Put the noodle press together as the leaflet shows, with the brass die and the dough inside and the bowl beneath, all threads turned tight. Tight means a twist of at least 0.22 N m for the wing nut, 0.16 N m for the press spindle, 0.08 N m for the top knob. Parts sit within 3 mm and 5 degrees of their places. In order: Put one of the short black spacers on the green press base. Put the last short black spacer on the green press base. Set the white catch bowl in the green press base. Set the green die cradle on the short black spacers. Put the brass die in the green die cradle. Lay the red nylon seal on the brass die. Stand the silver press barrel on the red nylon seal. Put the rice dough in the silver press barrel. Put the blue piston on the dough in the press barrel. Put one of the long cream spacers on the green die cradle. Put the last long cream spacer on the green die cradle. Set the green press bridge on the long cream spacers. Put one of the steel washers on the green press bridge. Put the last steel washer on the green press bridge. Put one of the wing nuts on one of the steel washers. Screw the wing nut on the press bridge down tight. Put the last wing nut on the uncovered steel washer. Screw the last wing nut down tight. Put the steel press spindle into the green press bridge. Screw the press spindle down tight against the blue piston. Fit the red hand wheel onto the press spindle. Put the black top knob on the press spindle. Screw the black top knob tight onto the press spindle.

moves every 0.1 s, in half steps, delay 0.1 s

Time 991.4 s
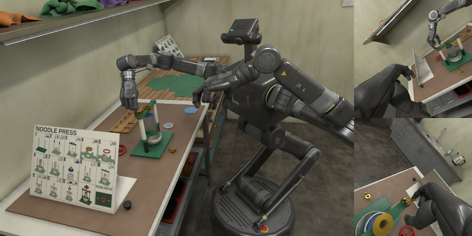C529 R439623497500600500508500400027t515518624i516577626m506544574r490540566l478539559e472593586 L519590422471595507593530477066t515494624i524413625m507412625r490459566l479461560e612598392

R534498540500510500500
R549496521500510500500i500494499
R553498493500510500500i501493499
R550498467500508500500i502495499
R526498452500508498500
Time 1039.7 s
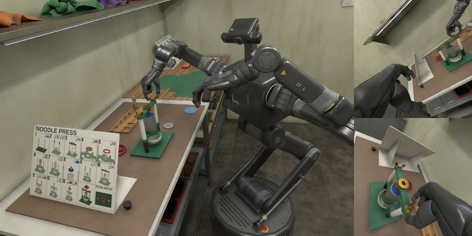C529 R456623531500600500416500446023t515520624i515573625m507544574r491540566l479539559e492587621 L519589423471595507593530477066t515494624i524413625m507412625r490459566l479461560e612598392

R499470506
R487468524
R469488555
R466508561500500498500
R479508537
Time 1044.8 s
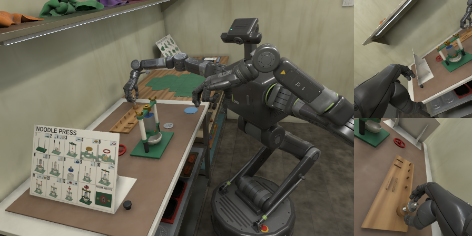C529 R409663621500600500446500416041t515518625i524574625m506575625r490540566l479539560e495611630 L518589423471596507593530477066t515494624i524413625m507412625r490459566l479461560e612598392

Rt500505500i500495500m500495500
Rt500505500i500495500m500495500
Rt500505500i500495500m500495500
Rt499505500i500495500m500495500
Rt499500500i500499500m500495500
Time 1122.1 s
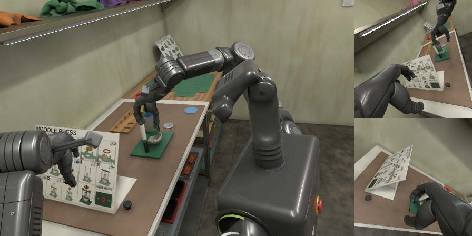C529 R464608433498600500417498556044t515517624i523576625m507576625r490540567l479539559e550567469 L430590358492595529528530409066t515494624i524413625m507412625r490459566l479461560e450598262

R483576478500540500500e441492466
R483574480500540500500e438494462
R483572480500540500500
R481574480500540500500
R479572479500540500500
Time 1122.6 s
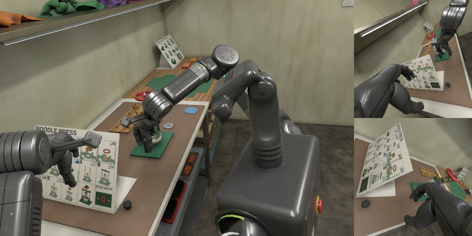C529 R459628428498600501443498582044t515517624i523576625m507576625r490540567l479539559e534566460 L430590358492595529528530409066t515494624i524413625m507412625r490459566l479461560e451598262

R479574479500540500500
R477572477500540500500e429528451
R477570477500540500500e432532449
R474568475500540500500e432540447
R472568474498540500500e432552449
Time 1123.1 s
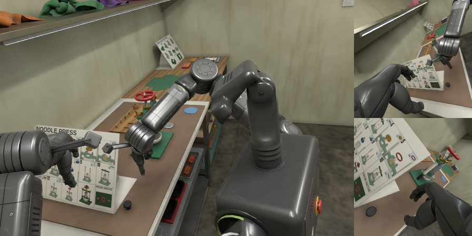C529 R452647422499600501476499597044t515517624i523576625m507576625r490540567l479539559e516573448 L430590358492596528528530409066t515494624i524413625m507412625r490459566l479461560e450598262

R466566470498540500500e434562448
R463562469500540500500e437580454
R459554465500540500500e441594452
R455550464500538500500e449602449
R461544469500534502500e461594449
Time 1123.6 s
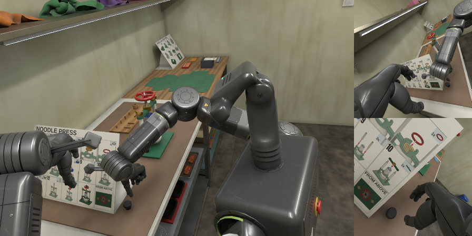C529 R441664413500600500512499599044t515517624i523576625m507576625r490540567l479539559e499592436 L430590358492596528528530409066t515494624i524413625m507412625r490459566l479461560e450599262

R474548475498528502500e470586456
R486528488498516502500e484550474
hold
hold
hold
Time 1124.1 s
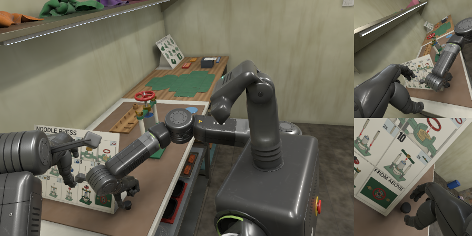C529 R436672409500600500529500596044t515517624i523576625m507576625r490540567l479539559e493608427 L430590358492596528528530409066t515494624i524413625m507412625r490459566l479461560e450598262

R502496502500500500500
hold
R502498500
R502506500
R500518502e498528498
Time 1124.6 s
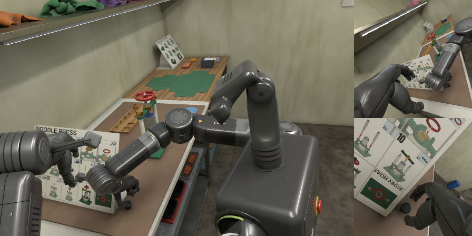C529 R436671409500600500529500596044t515517624i523576625m507576625r490540567l479539559e493608427 L430590358492595529528530409066t515494624i524413625m507412625r490459566l479461560e450598262

R498526502e498540498
R500526502e498536498
R502518502e498524498
R504508501
hold
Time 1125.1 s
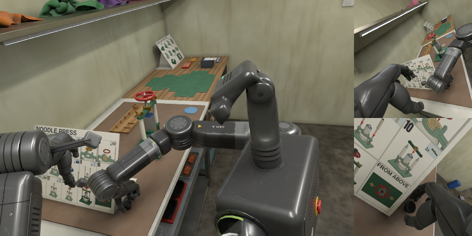C529 R435677409500600500529500596044t515517624i523576625m507576625r490540567l479539559e493615427 L430590358492596529528530409066t515494624i524413625m507412625r490459566l479461560e450598262

hold
R502498500t500505500i500496500m500495500
hold
Rt500505500i500496500m500495500
Rt500504500i500496500m500495500
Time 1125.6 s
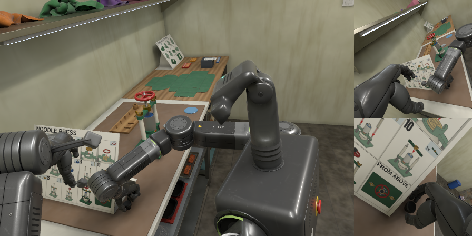C529 R436677409500600500529500596036t515521624i523573625m506572625r490540567l479539559e493615428 L430590358492595529528530409066t515494624i524413625m507412625r490459566l479461560e450598262

Rt500504500i500496500m500495500
Rt500504500i500496500m500495500
Rt500505500i500496500m500495500
Rt500500499i500496500m500499500
Rt500504499i501500500m500498499r500500499
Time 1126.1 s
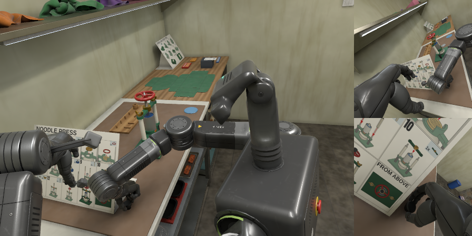C529 R436677409500600500529500596027t515525625i523568625m507566626r490540567l479539559e493615428 L430590358492595529528530409066t515494624i524413625m507412625r490459566l479461560e450598262

Rt501510498i500498499m500496498r500500498l500501499
Rt501516497i499496499m499494498r500500497l501500497
Rt501515496i499494498m499493497r500500497l501500497
Ri499493498m500492497r500500497l501501497
Rr500500497l501500497
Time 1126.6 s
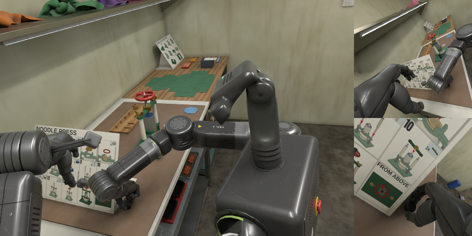C529 R436677409500600500529500596025t516527624i524568625m506566625r490540563l479539557e493615428 L430590358492595529528530409066t515494624i524413625m507412625r490459566l479461560e450598262

Rr500500497l500500498
Rr500500497l500500498
hold
Rr500501497l500501498
hold
R502496502
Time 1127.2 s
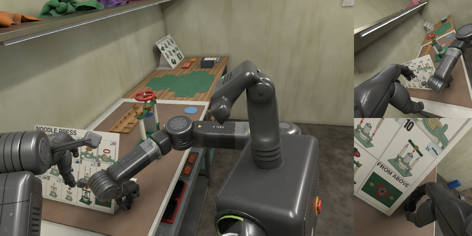C529 R436677409500600500529500596025t516527624i524567625m507566625r491540558l479540553e493615428 L430590358492595529528530409066t515494624i524413625m507412625r490459566l479461560e450598262

Rr499501499l500501499
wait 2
R506480501500492500500r500501499l500501499e503496508
R512460500500484500500e507492523
R524450501500474502500
R537452503500468500500
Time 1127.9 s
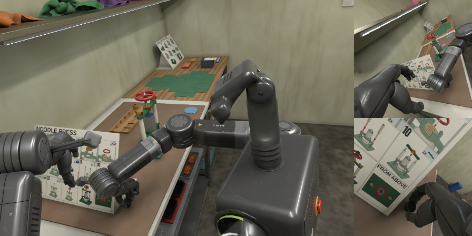C529 R436674409500600500523500597025t516527624i524567625m507566625r490542556l478542551e493614430 L430590358492595529528530409066t515494624i524413625m507412625r490459566l479461560e450598262

R541452506500464500500
R542450510500462500500e527450551
R538450515500462500500e533430546
R537450519500462498500e538418539
R534452524500464498500e542432541
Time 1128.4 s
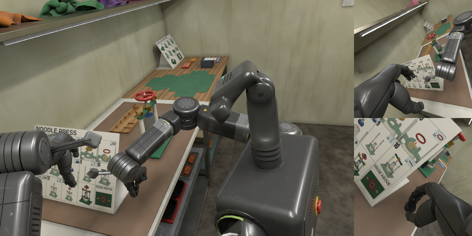C529 R446661411499600500491500600025t516527624i524567625m507566625r490542556l478542551e500602444 L430590358492595529528530409066t515494624i524413625m507412625r490459566l479461560e450598262

R530450528500464500500
R528450528500462500500
R526450529500462498500
R522448531500464498500
R522448531498464500500
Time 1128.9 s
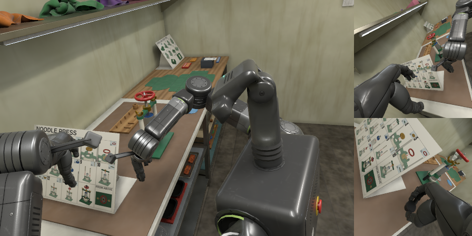C529 R453649418500600500459500591025t516527624i524567625m507566625r490542556l478542551e512589456 L430590358492595529528530409066t515494624i524413625m507412625r490459566l479461560e451598262

R523448533498462500500
R521450533500462500500
R519450534500464500500e562486542
R517450534500464500500
R515448536500462500500e558508540
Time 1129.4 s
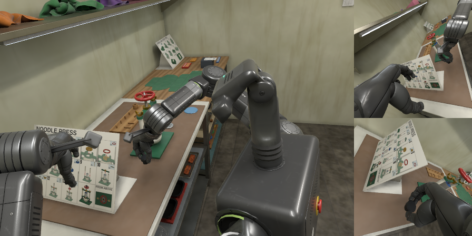C529 R458636426500600500431500572025t516527624i524567625m507566625r490542556l478542551e527585468 L430590358492595529528530409066t515494624i524413625m507412625r490459566l479461560e451598262

R515448536500462500500e556512537
R513450537500462500500e555510533
R511452537500462500500e554504527
R511452537500464502500e547506522
R511456533498468502500
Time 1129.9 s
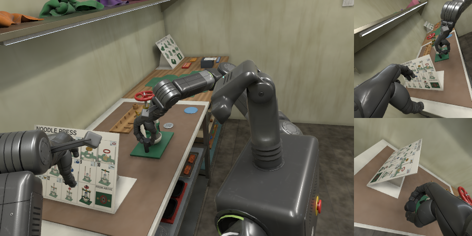C529 R460624436500600500411500545025t516527624i524567625m507566625r490542556l478542551e542586477 L430590358492595529528530409066t515494624i524413625m507412625r490459566l479461560e450598262

R507472521498480500500
R503488510500492500500
hold
hold
hold
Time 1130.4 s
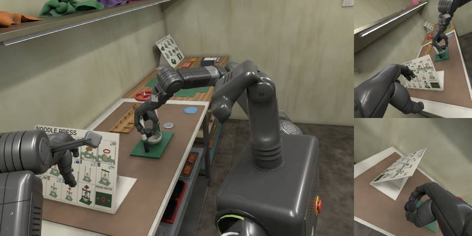C529 R461618440500600500405500531025t516527624i524567625m507566625r490542556l478542551e547588480 L430590358492595529528530409066t515494624i524413625m507412625r490459566l479461560e450598262

hold
B501499500
B507494500
B517484499
B528473499
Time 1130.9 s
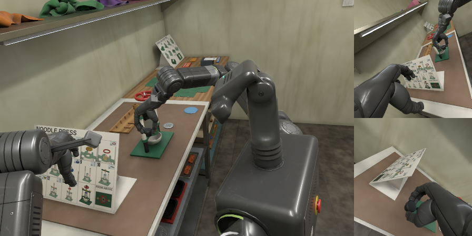C529 R461617441499600501405499531025t516527624i524567625m507566625r490542556l478542551e547588481 L429589359492595529528530409066t515494624i524413625m507412625r490459566l479461560e450598263

B536466499
B540463498
B538464498
B531470499
B521480500
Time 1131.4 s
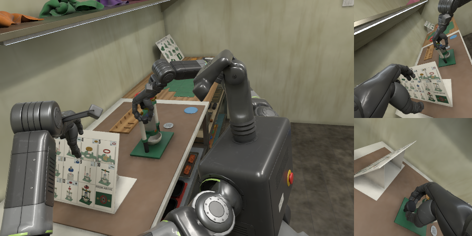C529 R454619470500600499405500532025t516527624i524567625m507566625r490542556l478542551e541588505 L422590388492596528527529408066t515494624i524413625m507412625r490459566l479461560e443598288

B510491499
Rt499514497r500501500
hold
hold
hold
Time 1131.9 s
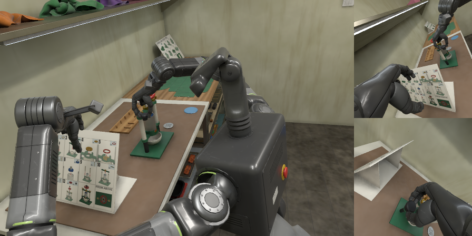C529 R454617473499600500405499531025t515527624i524567625m507566625r490543556l478542551e539587512 L422589391492595529527530409066t515494624i524413625m507412625r490459566l479461560e441598295

hold
hold
Rt502514497
hold
hold
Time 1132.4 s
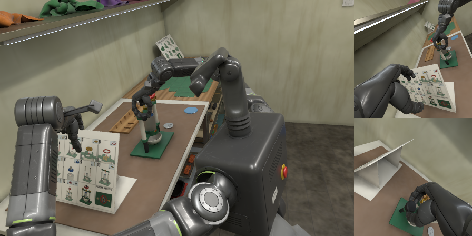C529 R453618474500600500405500532025t515527625i524567625m507566625r490543556l478542551e539588512 L421590392492596529527530408066t515494624i524413625m507412625r490459566l479461560e441598296

hold
R500484514500486500500
R498468529500474500500
R495458539500464500500
R494458543500462500500
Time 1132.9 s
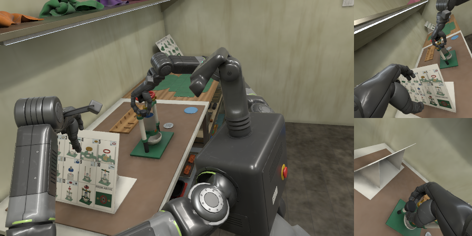C529 R453614477500600500402500520025t515527625i524567625m507566625r490543556l478542551e541589513 L421590392492595529527530408066t515494624i524413625m507412625r490459566l479461560e441598295

R494460547498460500500
R494460547498460502500
R494460547500460502500
R496460547502460500500
R499462549500460500500
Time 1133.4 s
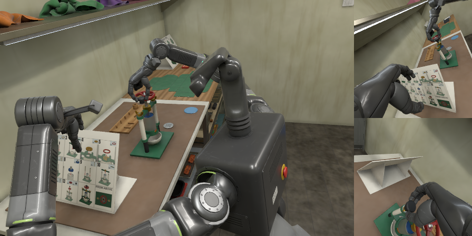C529 R450604489499600500401499484025t515527625i524567625m507566625r490543556l478542551e541591514 L421590392492595529527530408066t515494624i524413625m507412625r490459566l479461560e441598295

R499466551500460500500
R501470552500460500500
R503474554502460500500e472488484
R504482558502460502500
R504490558500460502500
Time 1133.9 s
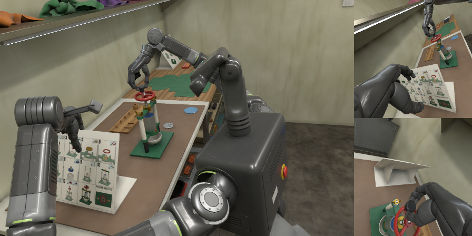C529 R450596503500600500413500451025t515527625i524567625m507566625r490543556l478542551e534590511 L421589392492595529527530408066t515494624i524413625m507412625r490459566l479461560e441598295

R502510546500464500500
R502522532502472500500
R502518516502484500500
hold
hold
